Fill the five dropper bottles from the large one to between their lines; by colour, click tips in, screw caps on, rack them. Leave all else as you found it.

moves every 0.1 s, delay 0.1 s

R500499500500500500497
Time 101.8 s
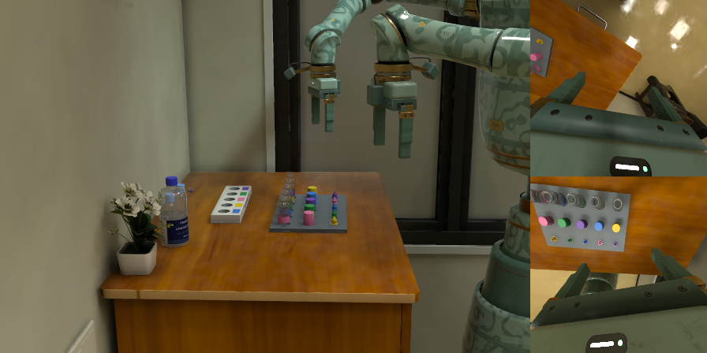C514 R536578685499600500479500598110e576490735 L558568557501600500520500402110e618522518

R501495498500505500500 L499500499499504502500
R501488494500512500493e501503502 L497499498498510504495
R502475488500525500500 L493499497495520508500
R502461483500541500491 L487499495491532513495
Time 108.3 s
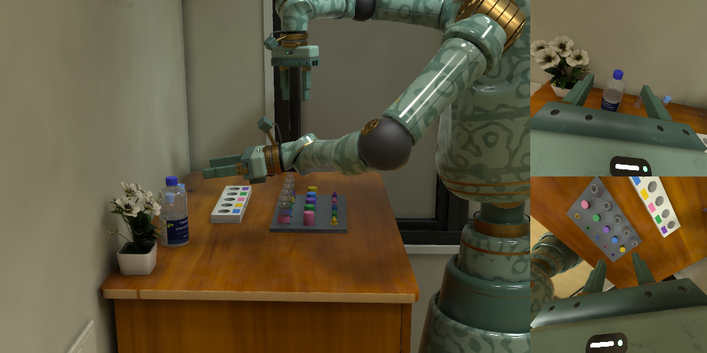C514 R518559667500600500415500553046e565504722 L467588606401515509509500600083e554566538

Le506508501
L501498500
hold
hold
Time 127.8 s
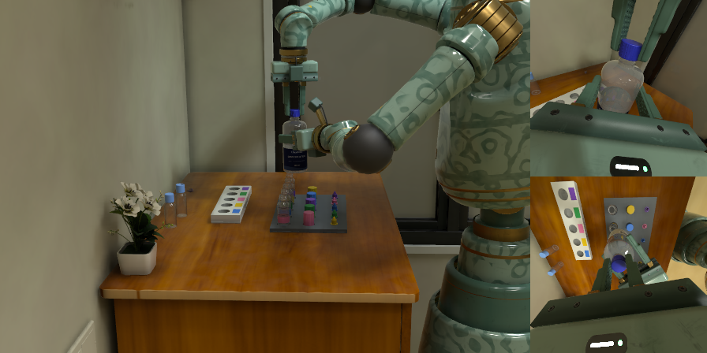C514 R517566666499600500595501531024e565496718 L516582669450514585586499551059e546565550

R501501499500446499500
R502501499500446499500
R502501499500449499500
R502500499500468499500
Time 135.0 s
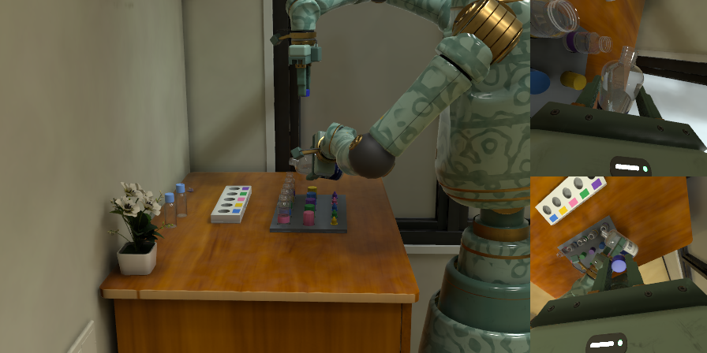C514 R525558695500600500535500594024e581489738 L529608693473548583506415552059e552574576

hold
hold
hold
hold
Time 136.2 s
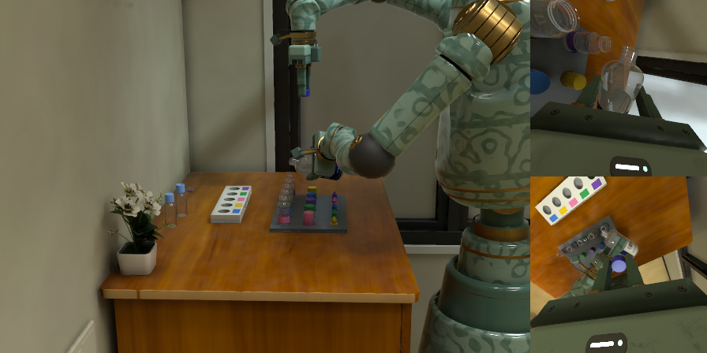C514 R525558695500600500535500594024e581489738 L529608693474548584506414551059e552574576

L503507502501500496500
L503506501501500496500
L503503500502500495500
L502498500502500495500
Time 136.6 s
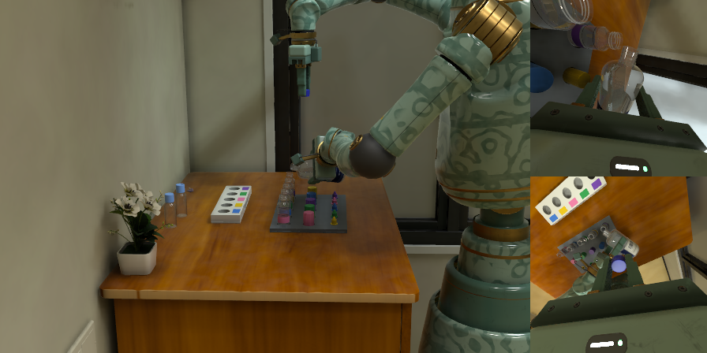C514 R525558695500600500535500594024e581489738 L531611694477548584500413550059e552574576

L500495500502500495500
L500495500502500495500
L501496500502500495500
L501496500502500495500
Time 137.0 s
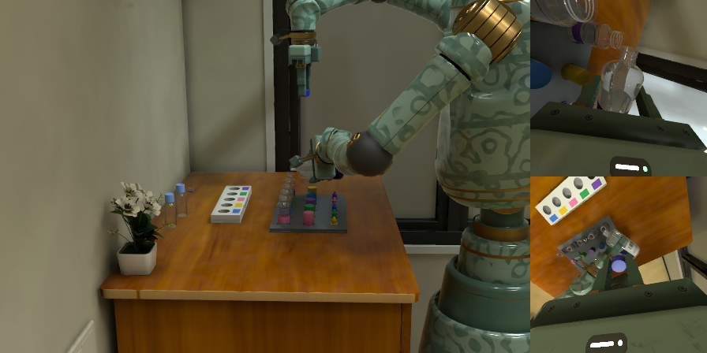C514 R525558695500600500535500594024e581489738 L531610694480548585494412548059e551573576

hold
L500498500501500499500
hold
L501499499500500499500
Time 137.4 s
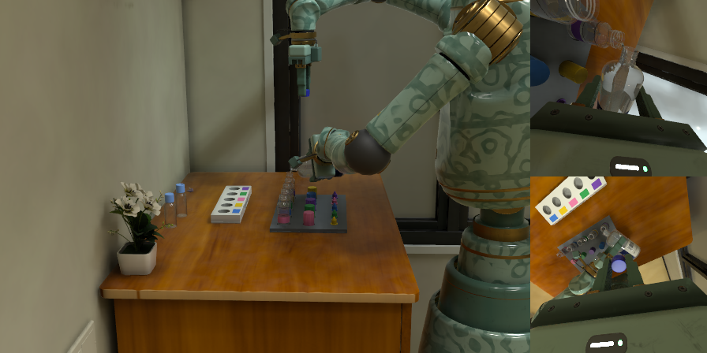C514 R525558695500600500535500594024e581489738 L531609694482547586491412546059e550572576

hold
hold
hold
L501498500
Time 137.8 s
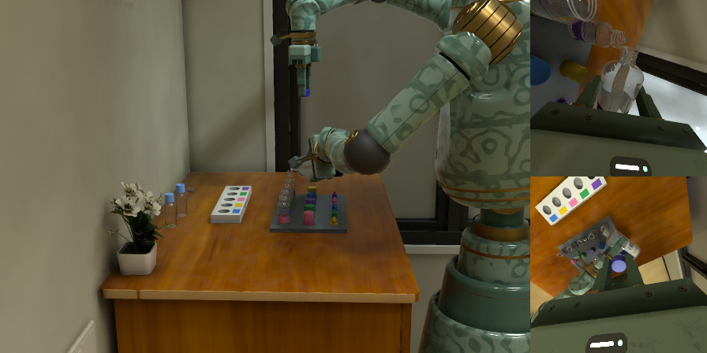C514 R525558695500600500535500594024e581489738 L531609694482548586490412547059e550572576

L501498500501500499500
hold
hold
hold
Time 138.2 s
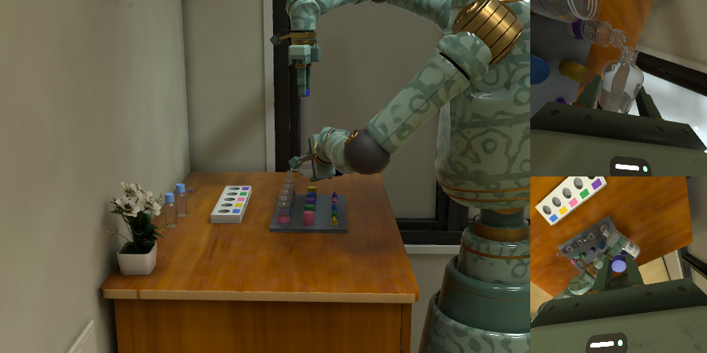C514 R525558695500600500535500594024e581489738 L531609694482547586489412546059e550572575

hold
hold
hold
hold
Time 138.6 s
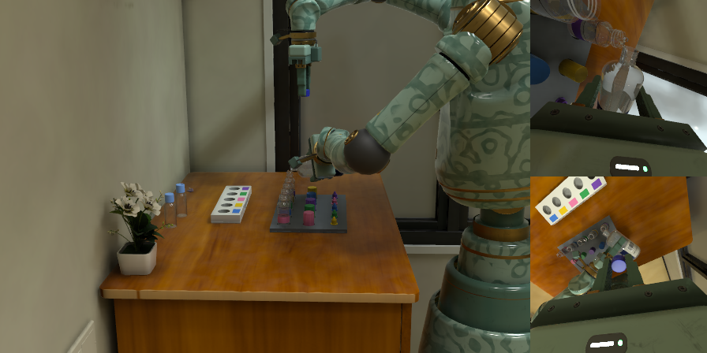C514 R525558695500600500535500594024e581489738 L531609694482547586489412546059e550572575

L501498500500500499500
hold
hold
hold
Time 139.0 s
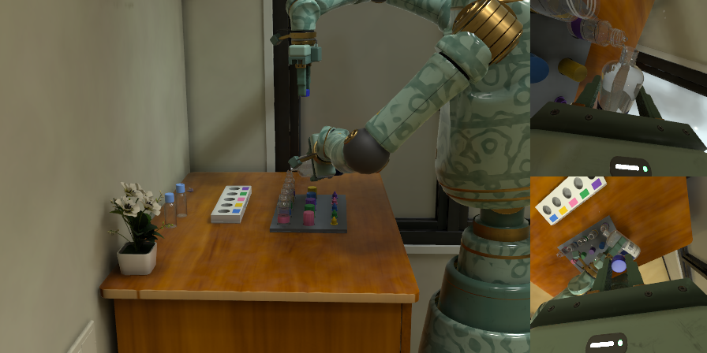C514 R525558695500600500535500594024e581489738 L531609694483548586489412546059e549571576

L500501500499500503500
L500503500498500507500
L500503499497500509500
L500501499497500509500
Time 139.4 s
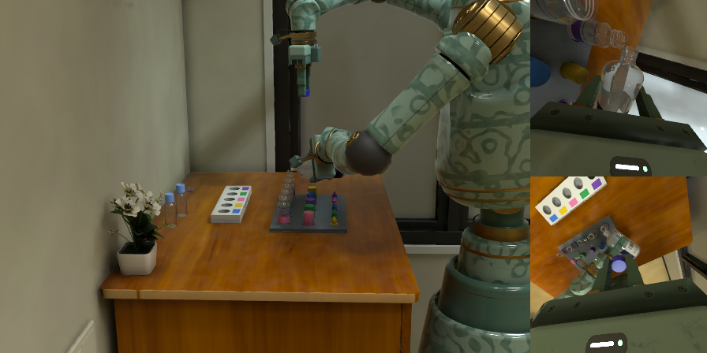C514 R525558695500600500535500594024e581489738 L531610694479548585496413549059e551573576

L500498499498500507500
L500496500
L500497500500500501500
hold
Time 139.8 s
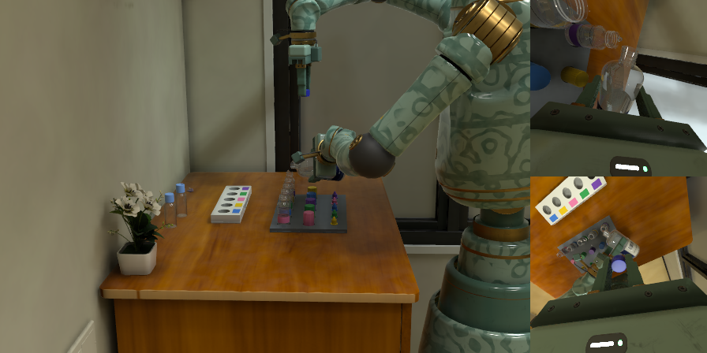C514 R525558695500600500535500594024e581489738 L530609694475548584502414550059e552574576

hold
hold
hold
hold
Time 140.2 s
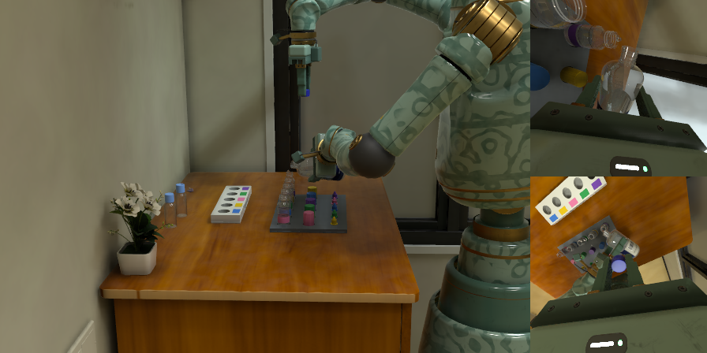C514 R525558695500600500535500594024e581489738 L530609694475548584502414550059e552574576

hold
hold
hold
hold
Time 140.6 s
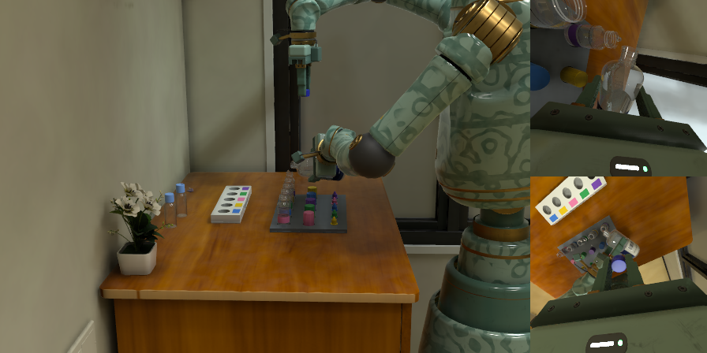C514 R525558695500600500535500594024e581489738 L530609694475548584502414550059e552574576

hold
hold
hold
hold
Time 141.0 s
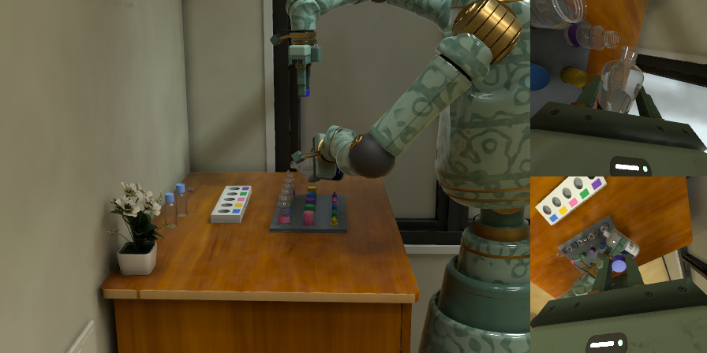C514 R525558695500600500535500594024e581489738 L530609694475548584502414550059e552574576

hold
hold
hold
hold
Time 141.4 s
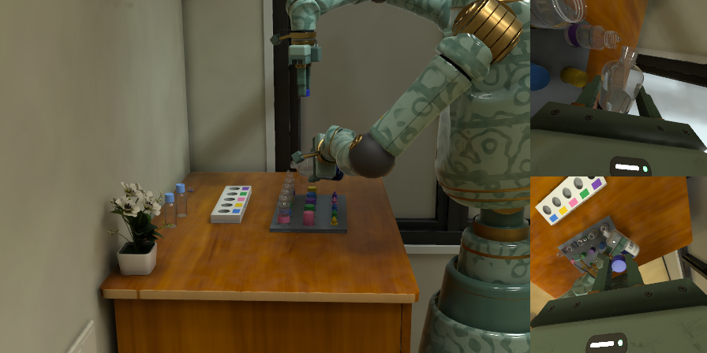C514 R525558695500600500535500594024e581489738 L530609694475548584502414550059e552574576

hold
hold
hold
hold
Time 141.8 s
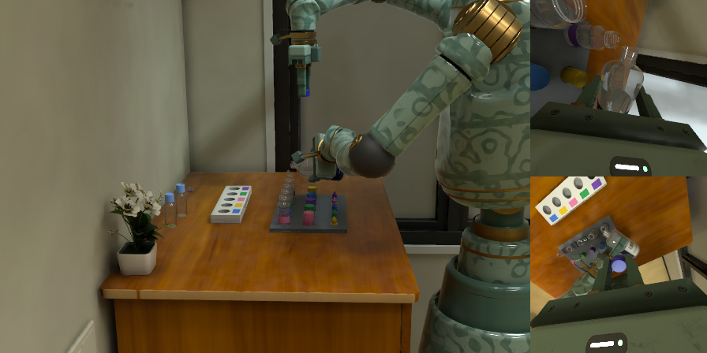C514 R525558695500600500535500594024e581489738 L530609694475548584502414550059e552574576

hold
hold
hold
hold
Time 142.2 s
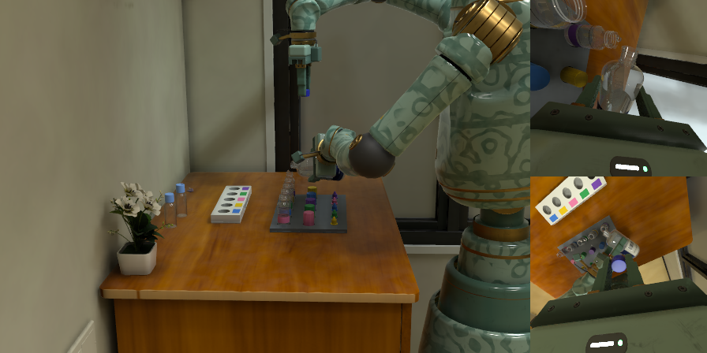C514 R525558695500600500535500594024e581489738 L530609694475548584502414550059e552574576

hold
hold
hold
hold
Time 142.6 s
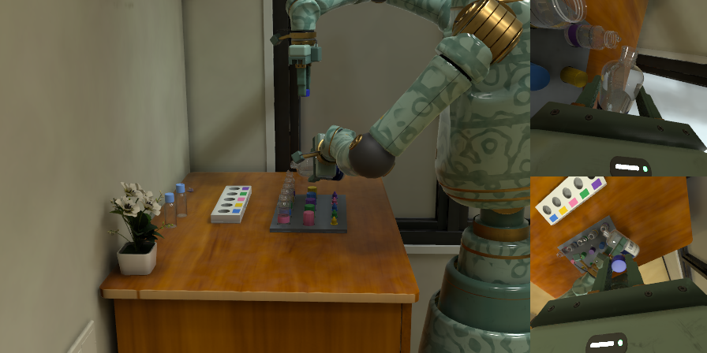C514 R525558695500600500535500594024e581489738 L530609694475548584502414550059e552574576

hold
hold
hold
hold
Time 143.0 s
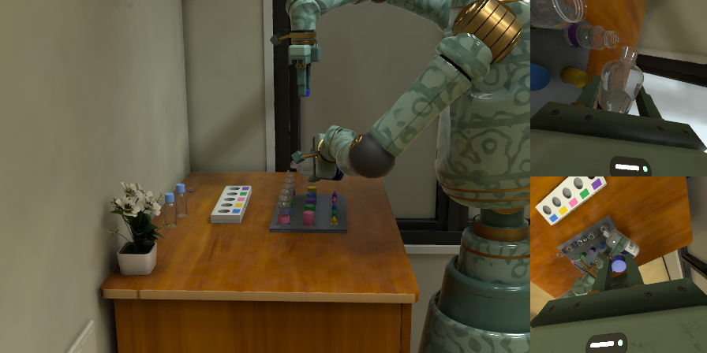C514 R525558695500600500535500594024e581489738 L530609694475548584502414550059e552574576

hold
hold
hold
hold
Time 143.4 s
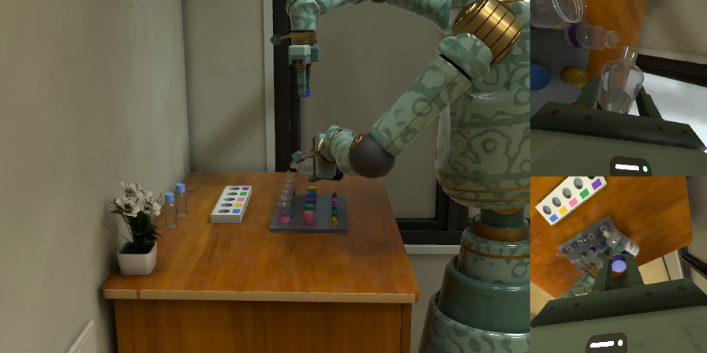C514 R525558695500600500535500594024e581489738 L530609694475548584502414550059e552574576

hold
hold
hold
hold
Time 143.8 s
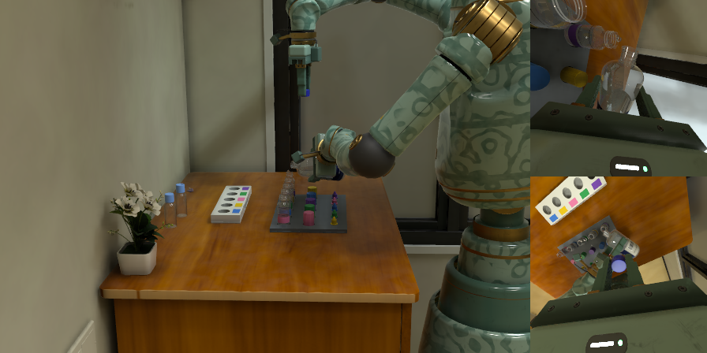C514 R525558695500600500535500594024e581489738 L530609694475548584502414550059e552574576

L501501500501500498500
L501502500502500495500
L501501499502500494500
L500499499502500495500
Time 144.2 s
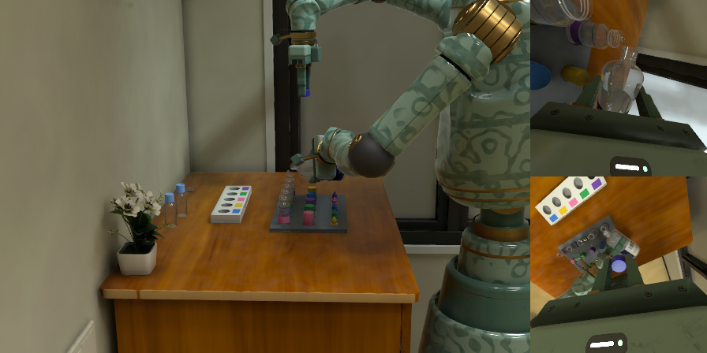C514 R525558695500600500535500594024e581489738 L531610694478548585498413549059e552574576

L501497500502500495500
L501496500502500494500
L501495500502500494500
L500496500502500495500
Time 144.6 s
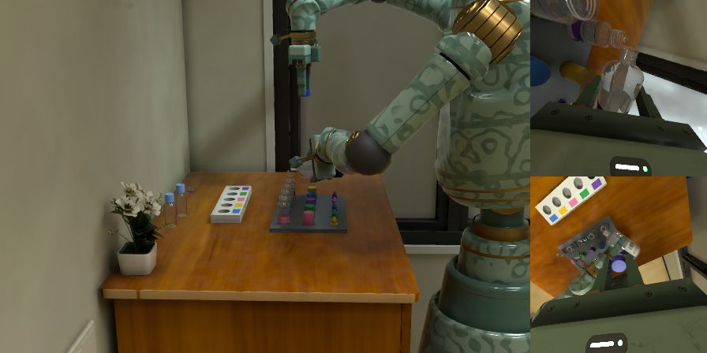C514 R525558695500600500535500594024e581489738 L531609694482547586490412546059e550572576

L501497500
L501498500501500499500
hold
hold
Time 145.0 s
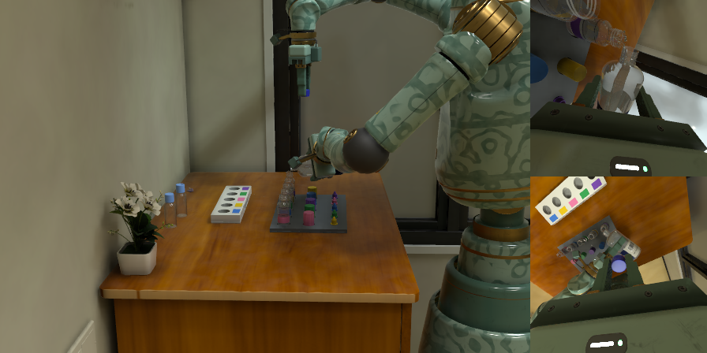C514 R525558695500600500535500594024e581489738 L531608694483547587488412545059e549571575

L501502499498500503500
L501504499497500507500
L500502500497500510500
L500500500497500510500
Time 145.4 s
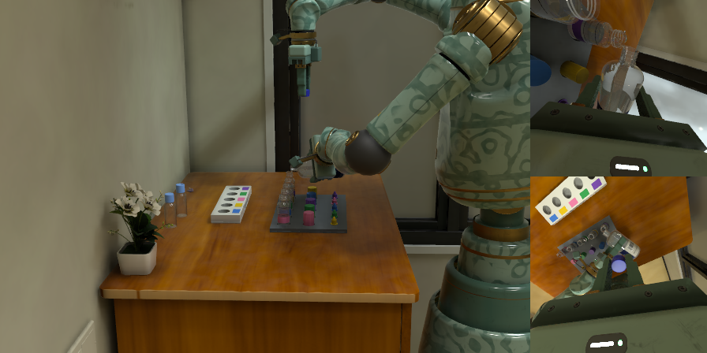C514 R525558695500600500535500594024e581489738 L531610694479548585496413548059e551573576

L500498499498500506500
L500497499499500503500
hold
hold
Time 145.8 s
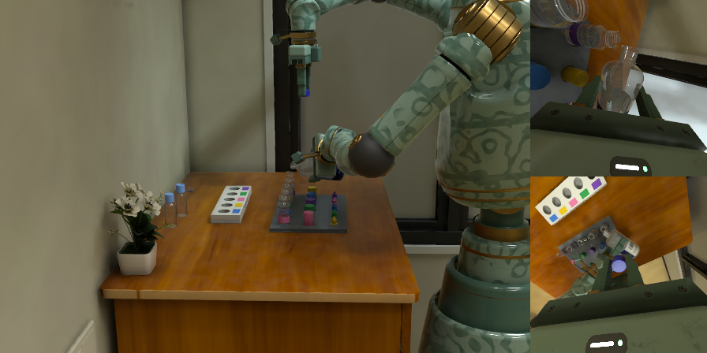C514 R525558695500600500535500594024e581489738 L531609694476549584501414550059e552574576

hold
hold
hold
hold
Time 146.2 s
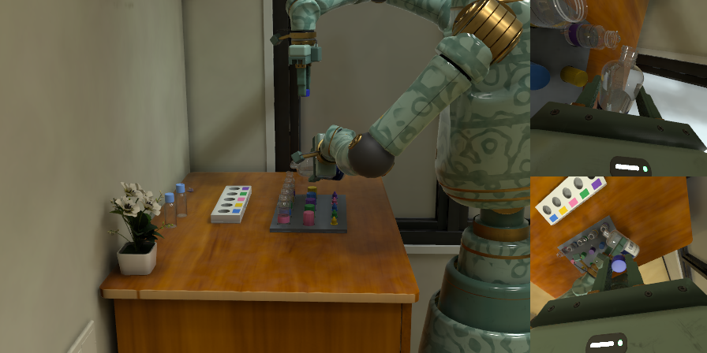C514 R525558695500600500535500594024e581489738 L531609694476549584501414550059e552574576

hold
L500499493
L499499486
L499499477
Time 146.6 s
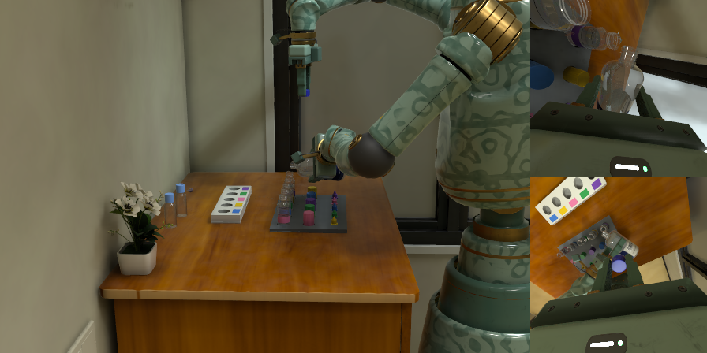C514 R525558695500600500535500594024e581489738 L530609691476549584501414550059e551574573

L498499472
L498499476
L499499483
L500499491
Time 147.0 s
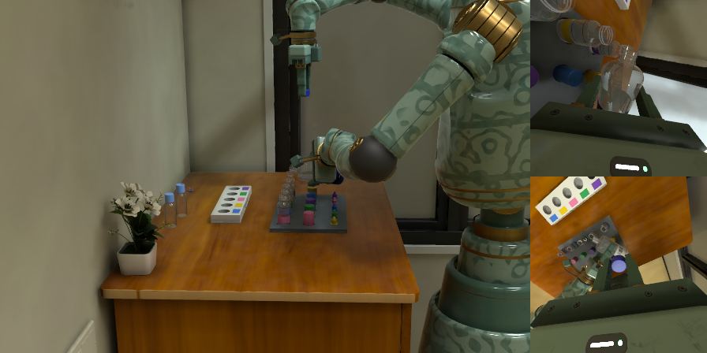C514 R525558695500600500535500594024e581489738 L529609681476548584501413550059e551573564

hold
hold
hold
hold
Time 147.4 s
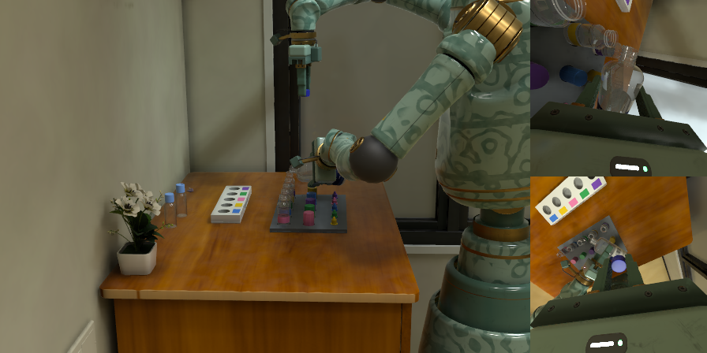C514 R525558695500600500535500594024e581489738 L529609681476549584501414550059e551573563

hold
hold
hold
hold
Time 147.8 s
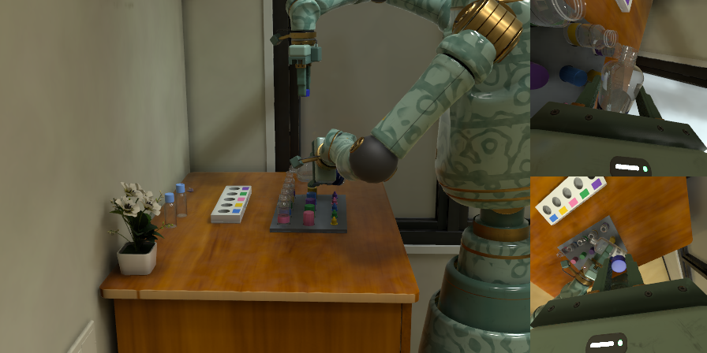C514 R525558695500600500535500594024e581489738 L529609681476549584501414550059e551573563

hold
L501501499501500498500
L500502499502500496500
L500501499503500495500
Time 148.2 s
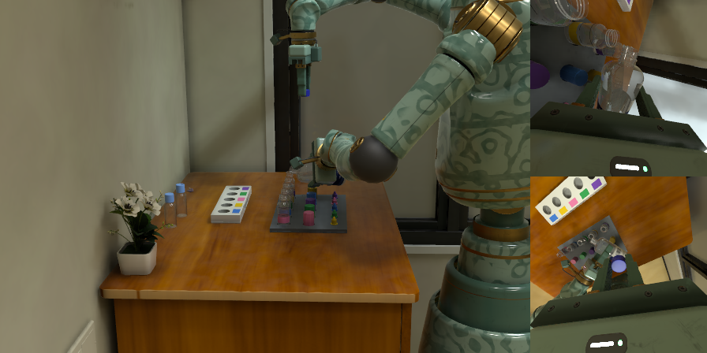C514 R525558695500600500535500594024e581489738 L529610681477548585499413549059e551573563

L501499499502500495500
L501498499502500495500
L501496500502500494500
L500496500502500494500
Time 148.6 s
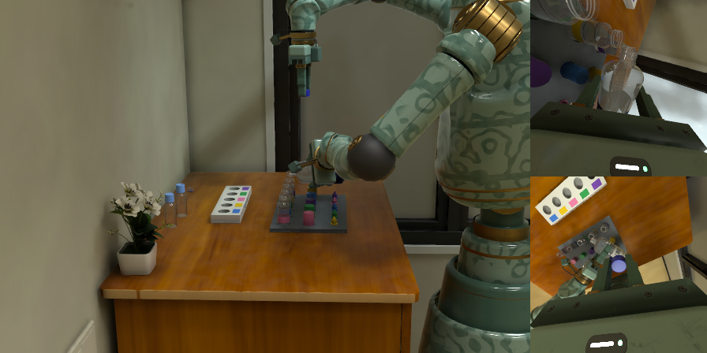C514 R525558695500600500535500594024e581489738 L529609680480547586493412547059e550572562

L500496500502500495500
hold
hold
hold
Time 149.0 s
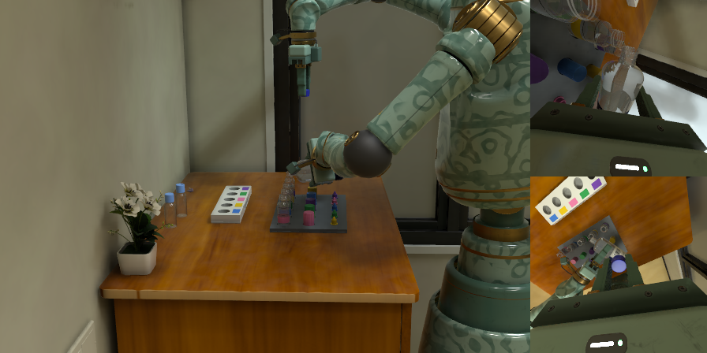C514 R525558695500600500535500594024e581489738 L529608680483547587488412545059e548570562

L501499500500500499500
hold
hold
hold
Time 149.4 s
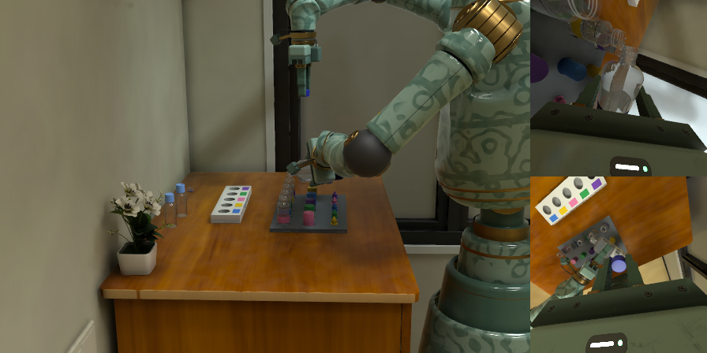C514 R525558695500600500535500594024e581489738 L529608680483547587487412545059e548570562

hold
hold
hold
L501499499501500499500
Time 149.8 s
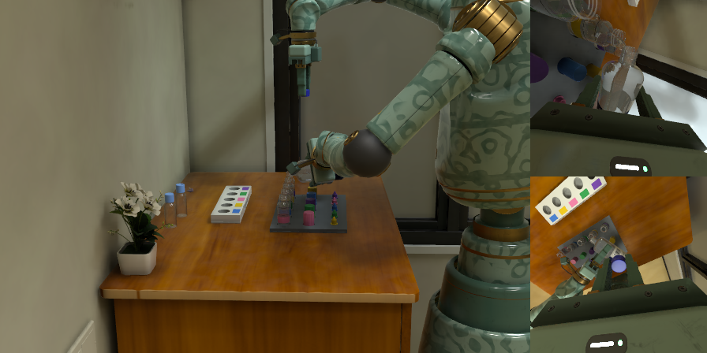C514 R525558695500600500535500594024e581489738 L529608681483547587487412545059e548570562

hold
hold
hold
hold
